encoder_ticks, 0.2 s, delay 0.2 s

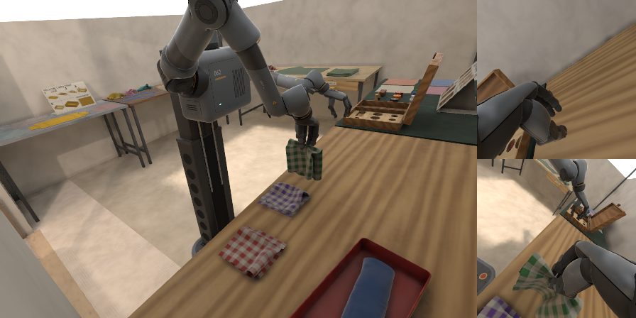R joints 126 38 -136 126 64 5 39, 408 53 979, 0 -5 -100, 2 100 -5, 2, tips 17 35 124, 24 54 125, 6 53 125, -13 49 121. L joints -48 58 21 132 32 -39 38, 411 472 963, 21 3 -98, -96 -19 -21, 28, tips 17 -25 124, 26 -69 125, 6 -69 125, -15 -69 121. Torso joints 706. Base. Camera 749 -716 1379, -58 66 -47, 78 61 -11
3478,2480,502,3476,2774,2106,2490,2,17,35,124,24,54,125,6,53,125,-13,49,121,1505,2713,2285,3549,2414,1603,2482,28,17,-25,124,26,-69,125,6,-69,125,-15,-69,121,706,0,0,2048

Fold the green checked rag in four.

3519,2427,484,3479,2990,2141,2323,0,20,63,112,23,37,118,6,44,121,-13,48,121,1508,2713,2283,3551,2411,1599,2484,28,17,-25,124,25,-69,125,6,-69,125,-15,-70,121,706,0,0,2048
